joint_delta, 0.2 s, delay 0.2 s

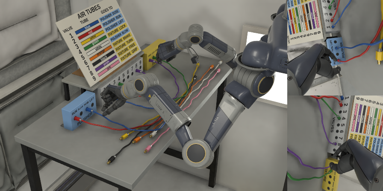R joints 23 43 -47 98 9 -82 -32, 595 -162 112, 43 -52 -73, 69 72 -11, 10, tips 15 29 124, 15 64 126, 6 44 74, -10 40 66, -21 39 59. L joints 60 48 -62 99 34 -64 -48, 595 327 111, 51 51 -69, -66 75 6, 9, tips 15 -30 124, 15 -64 125, 7 -43 74, -10 -40 66, -21 -39 59. Torso joints 594. Base. Camera -170 1330 933, 44 -74 -52, -87 -50 -1

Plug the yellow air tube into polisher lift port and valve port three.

R603417496572386481506501t500500500i500500500m500500499r500500499l500500499 L456431475576251394701501t501500500i500500500m500500500r500500499l500500500 B500500500
